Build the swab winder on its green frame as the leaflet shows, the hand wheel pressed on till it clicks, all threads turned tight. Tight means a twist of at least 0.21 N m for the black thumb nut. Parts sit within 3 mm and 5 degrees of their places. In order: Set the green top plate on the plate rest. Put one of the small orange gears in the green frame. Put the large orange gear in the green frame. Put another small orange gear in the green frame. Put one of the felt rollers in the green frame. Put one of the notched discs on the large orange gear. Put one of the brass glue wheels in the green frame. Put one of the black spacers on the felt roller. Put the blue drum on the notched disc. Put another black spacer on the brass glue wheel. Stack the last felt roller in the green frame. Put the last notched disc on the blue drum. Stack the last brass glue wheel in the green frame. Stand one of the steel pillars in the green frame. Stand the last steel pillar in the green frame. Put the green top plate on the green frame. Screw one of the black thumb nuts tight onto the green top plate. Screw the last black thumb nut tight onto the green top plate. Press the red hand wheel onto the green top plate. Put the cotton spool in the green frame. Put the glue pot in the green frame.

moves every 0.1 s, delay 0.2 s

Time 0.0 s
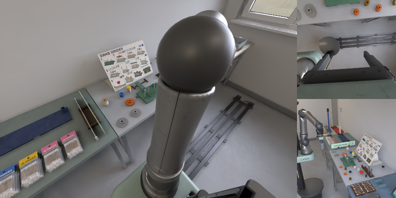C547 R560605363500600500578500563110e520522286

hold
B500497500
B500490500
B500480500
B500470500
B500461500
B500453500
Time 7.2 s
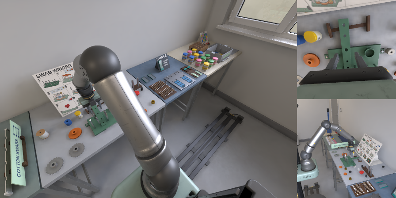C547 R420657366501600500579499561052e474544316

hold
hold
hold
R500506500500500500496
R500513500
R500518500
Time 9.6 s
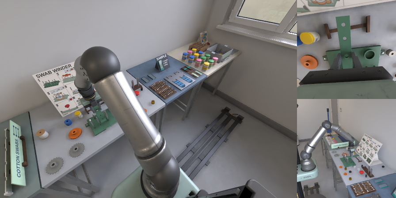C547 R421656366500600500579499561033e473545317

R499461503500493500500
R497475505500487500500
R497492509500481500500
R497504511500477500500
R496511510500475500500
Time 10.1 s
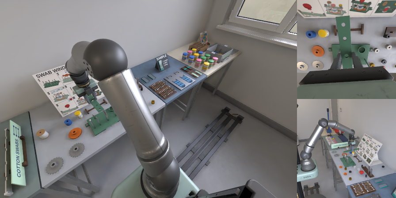C547 R420636368500600500569500572033e480538312

R496513511500474500500
R496513511500474500500
R496512511500474500500
R496512510501474501500
R497513511501474501500
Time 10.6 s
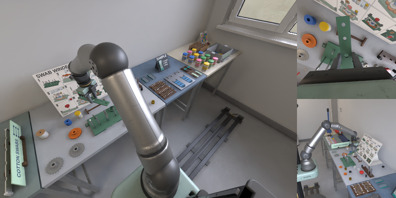C547 R418642374501600500527500596033e479543319

R496512511500474500500
R496512511500474500500
R496513511500474500500
R497514511500474500500
R496518510500474500500
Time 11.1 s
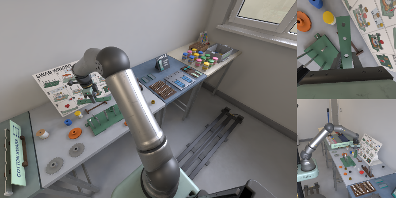C547 R416649380500600500478500598033e479549327

R496520511501475500500
R496524510501478500500
R497526507500482500500
R499520504500490500500
R500511502500496500500
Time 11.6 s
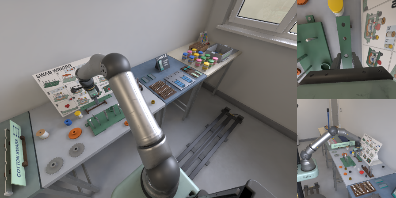C547 R414660386500600500437500578033e477558335

R500504500
hold
hold
hold
R500502500
R500504500
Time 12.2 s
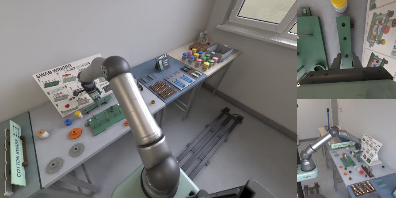C547 R414665387500600500432500573033e476562338

R500505500
R500505500
hold
hold
hold
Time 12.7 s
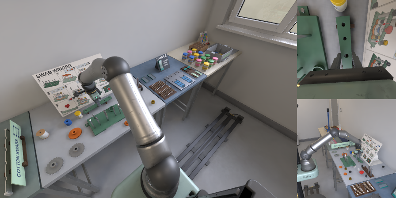C547 R414667387500600500432500573033e476563339

R500500500500500500510
hold
hold
hold
hold
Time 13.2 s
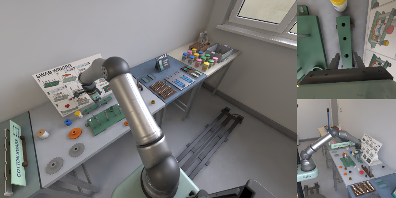C547 R414667387500600500432500573043e476563339

hold
R502491499
R506481496500500500492
R515472490500501500500
R525469483
R533470478500501500500
R537474476500501500500
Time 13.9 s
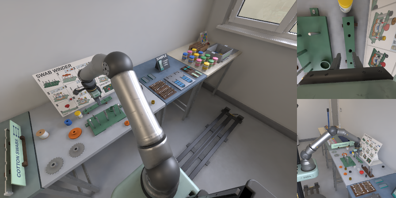C547 R419658383500600500433500574035e480557336

R539478475
R540479474499501500500
R540481474499502500500
R541484474
R542491473500502499500
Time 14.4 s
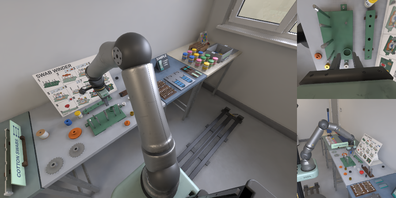C547 R439645370500600500434500575035e495538321

R542499472
R539513475499501500500
R534526478499501500500
R528535482
R523536485500501500500
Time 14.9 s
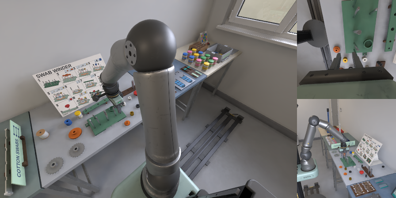C547 R461645356500600500436500577035e506528304

R517530490
R511519493
R505509496
hold
hold
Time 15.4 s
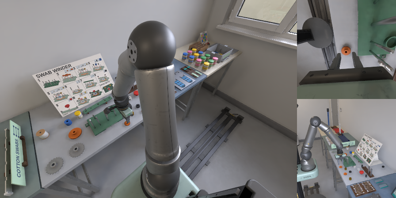C547 R471660349500600500437500578035e507529308

hold
hold
R500506500500500500497
R500512500500500500497
R499515500
R499515500
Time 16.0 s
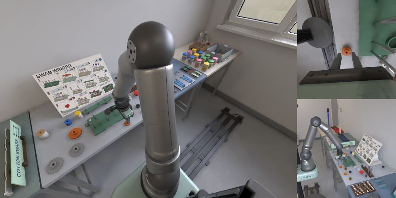C547 R471662349500600500437500578032e506529309

R500511500
R500505500
hold
hold
R500500500500500500477
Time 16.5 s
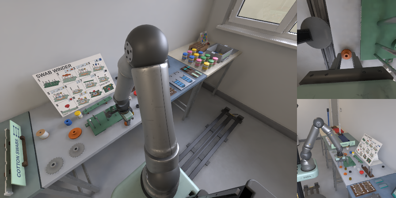C547 R471668349500600500437500578032e504532314

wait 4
R500500500500500500493
hold
hold
R496491500
R490481499
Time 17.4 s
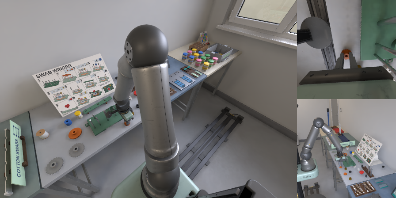C547 R471668349500600500437500578016e504532314

R480471497
R471465497
R465462496
R463462496
R462464496
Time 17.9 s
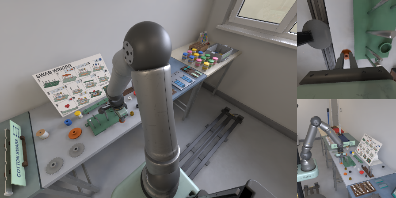C547 R463656348500600500437500578016e504529306

R462467496
R465478496
R468489496
R468501497
R468507497
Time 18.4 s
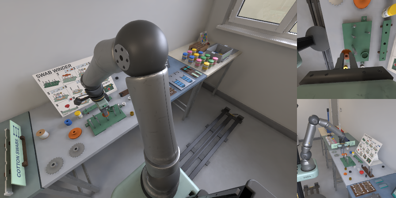C547 R442638346500600500437500578016e501527301

R478509498
R491508499
R498504500
hold
R500500500
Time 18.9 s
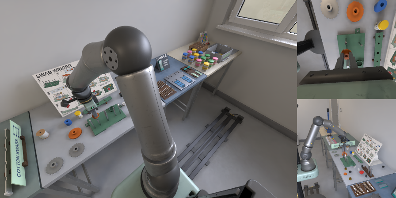C547 R430641345500600500437500578016e494531307

hold
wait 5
R500504500
R500508500
R499510500
R500510500
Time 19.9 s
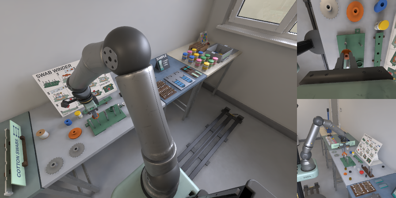C547 R429642345500600500437500578016e494531307

R500512500
R500513500
R500517500
R500522500
R500529500
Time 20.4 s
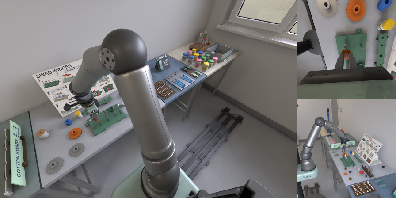C547 R429648345500600500437500578016e492533310

R500532500
R500527500
R500519500
R500509500
hold
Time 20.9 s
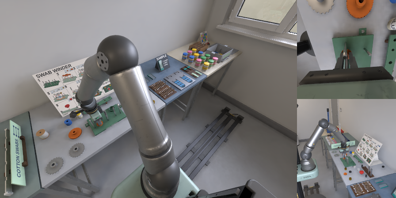C547 R429662345500600500437500578016e486538317

hold
R500501500
R500501500500500499511
hold
hold
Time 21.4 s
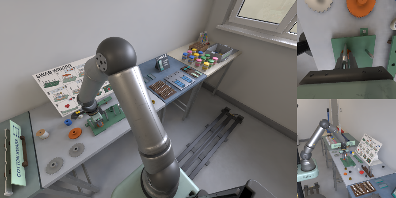C547 R429665345500600500437500578017e485539318

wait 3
R500491500
R500478500
R500463500
R499454500
R498450499
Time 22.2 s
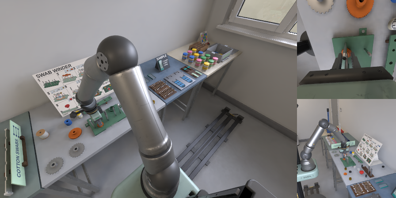C547 R429660345500600500437500578027e487538316

R494453497500500500517
R486468495
R477486492
R467507488
R462522485
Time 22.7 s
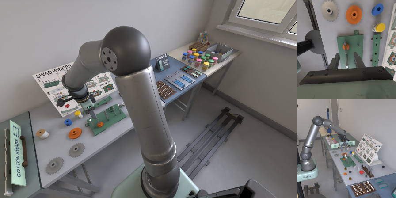C547 R426637344500600500437500578044e493531306

R460532485
R461534486
R463535486
R467533487
R474525490
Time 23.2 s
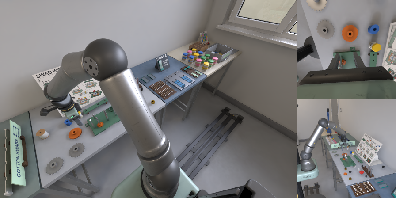C547 R406648336501600500437500578044e478540312

R483516493e485514506
R492508497
hold
hold
hold
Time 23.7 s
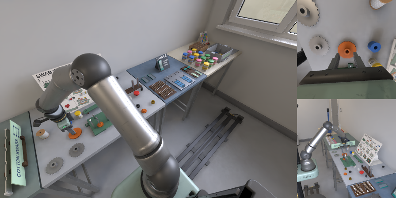C547 R394660332501600500437500578044e466549316

hold
R500505500500501500497
R499510500
R499514500
R500514500
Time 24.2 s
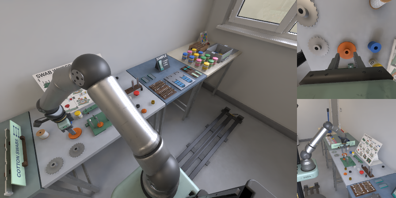C547 R394661332500600500438500578041e466549316

R500510500
R500504500
R500501500
R500501500500500500476
hold
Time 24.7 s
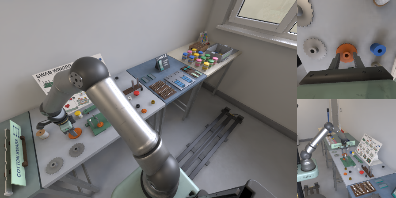C547 R394666332500600500438500578041e464552317

hold
hold
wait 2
R502491501500500500490
R506481503
R512470506
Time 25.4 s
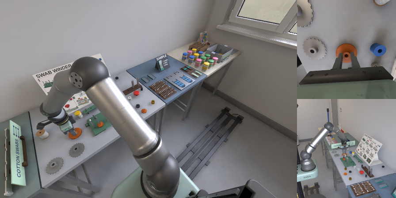C547 R394666332500600500438500578024e464552317

R518463509
R522459510
R524459511
R528462513
R533467516
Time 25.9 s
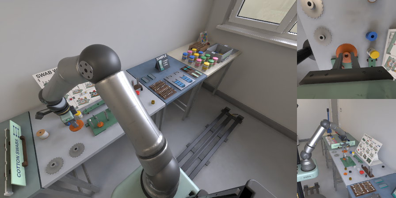C547 R403648336500600500438500578024e475542314

R538477518
R541486520
R544494521
R544499521
R540502519
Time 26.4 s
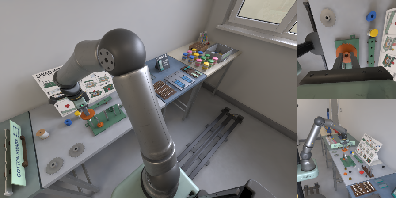C547 R423634345500600500438500578024e491532308

R533504515
R520505509
R509504505
R503503502
hold
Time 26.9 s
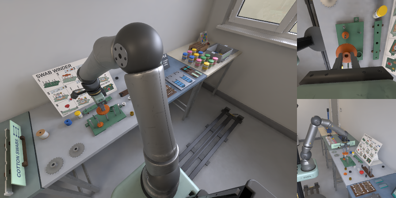C547 R440636353500600500438500578024e500529305

hold
hold
R499503500
R499508500
R500511500
R500511500
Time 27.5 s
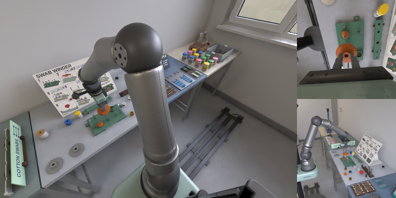C547 R440637353500600500438500578024e500529306

R500512499
R500514500
R500520500
R500527500
R500532500
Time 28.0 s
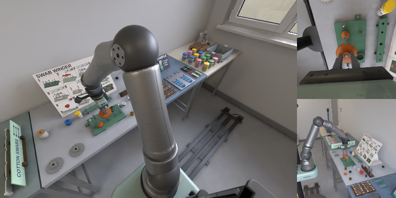C547 R440645353500600500438500578024e498531309

R500534500
R500529500
R500520500
R500510499
R500503500
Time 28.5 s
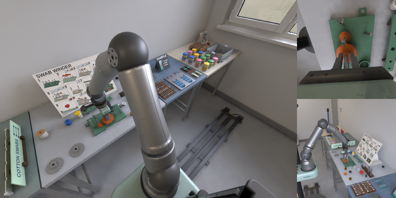C547 R440661353500600500438500578024e493537318

hold
hold
R500500500500500500510
hold
hold
hold
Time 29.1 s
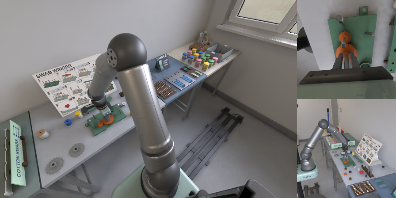C547 R440663353500600500438500578034e492538319

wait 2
R500489500
R500477500
R500463500
R500454500
R502452500
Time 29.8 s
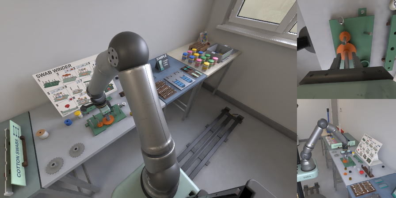C547 R440658353500600500438500578034e494536317

R504459501
R508477504
R515495506
R528506510
R539510513
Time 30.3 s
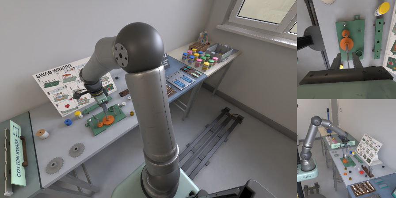C547 R442637354500600500438500578034e501529306

R546510516
R549510518
R550513518
R548519517
R546524516
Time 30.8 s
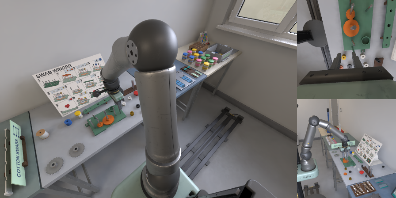C547 R463641361500600500438500578034e508528305

R544527515
R543528515
R540526514
R531520511
R520513507
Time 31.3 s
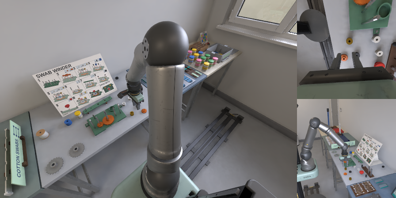C547 R488654370500600500438500578034e515531313

R510506504
hold
R499500500
hold
hold
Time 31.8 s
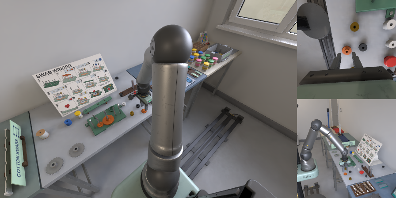C547 R498661373500600500438500578034e519533318

R500500500
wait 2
R500506500
R499511500
R499515500
R500515500
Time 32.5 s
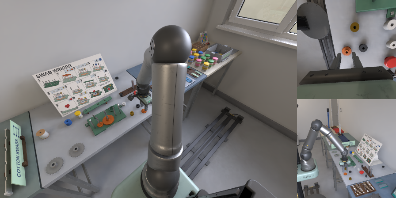C547 R498662373500600500438500578034e518534318

R500511500
R500505500
hold
hold
R500500500500499500475
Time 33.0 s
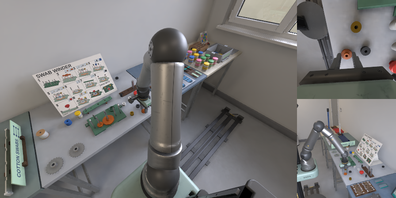C547 R498668373500600500438500578034e518536323

hold
hold
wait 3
R495491499
R489482497
R479473494
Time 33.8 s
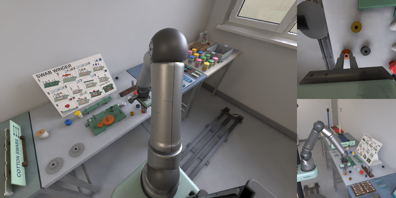C547 R498668373500600500437500578016e518536323

R469469492
R463467491
R461468490
R459468490
R458469490
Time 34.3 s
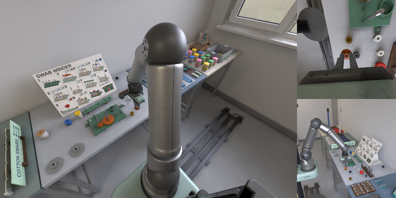C547 R485653370500600500437500578016e513531313

R456474489
R455481489
R458494489
R464504491
R478508495
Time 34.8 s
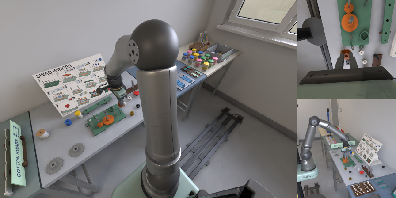C547 R461638364500600500437500578016e507528306

R491507498
R498504500
hold
hold
R501504500
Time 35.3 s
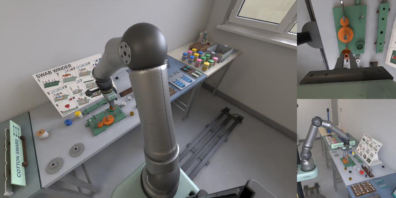C547 R451641362500600500437500578016e503530309

R501508500
R500510500
R500510500
R500512500
R500513500
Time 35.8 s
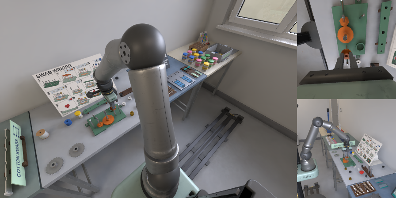C547 R451644362500600500437500578016e502531311

R500517500
R500522500
R500529500
R501532500
R501527500
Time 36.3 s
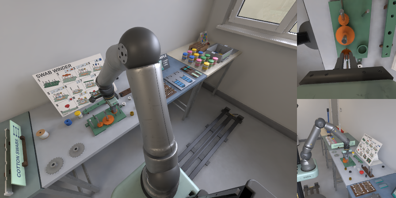C547 R451654362500600500437500578016e500534315

R500518500
R500510500
hold
hold
R500500500500501500511
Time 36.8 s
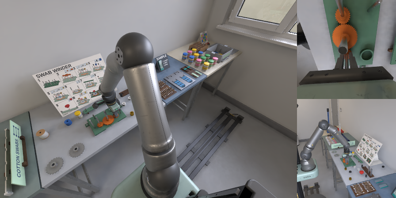C547 R451665362500600500437500578016e496539322

hold
R500500500500500500500
hold
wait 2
R500491500
R500481500
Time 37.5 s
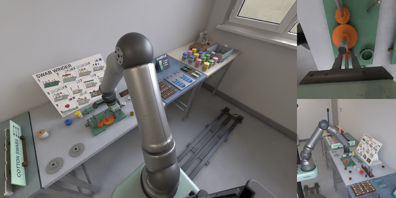C547 R451665362500600500437500578027e496539322

R500468500
R500458500
R501453501
R502454504
R504464512
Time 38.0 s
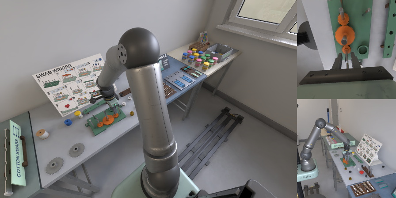C547 R451652362500600500437500578027e500533315

R507479520500500500517
R510499529
R513515535
R513528535
R512535530
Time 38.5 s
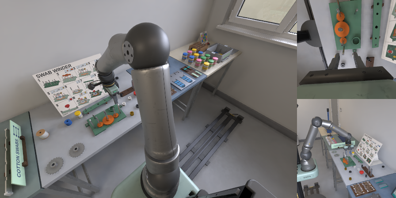C547 R454637370500600500437500578044e504531312

R510539525500500500500e500522533
R508538521
R505529516
R503518510
R502508504
